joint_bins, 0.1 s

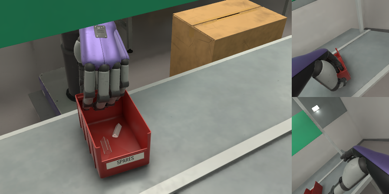R joints 7 25 48 123 66 -75 54, 664 -651 263, 62 72 -32, 75 -66 -3, 168, tips 26 -18 216, 37 182 218, 7 183 219, -22 184 213, -49 181 180. L joints 77 -1 -72 83 37 -81 72, 792 -235 109, -3 -20 -98, -99 16 0, 38, tips 27 -51 217, 37 -114 219, 7 -116 219, -22 -116 213, -48 -120 191. Torso joints 361. Camera 1550 -481 711, -68 40 -61, 51 86 0

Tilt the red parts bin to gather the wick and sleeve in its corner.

128 128 128 128 128 128 128 255 128 128 128 128 128 128 128 128 128 128 128 128 128 128 128 128 128 128 128 128 128 128 49 128 121 126 128 133 126 128 130 127 128 128 128 128 128 128 128
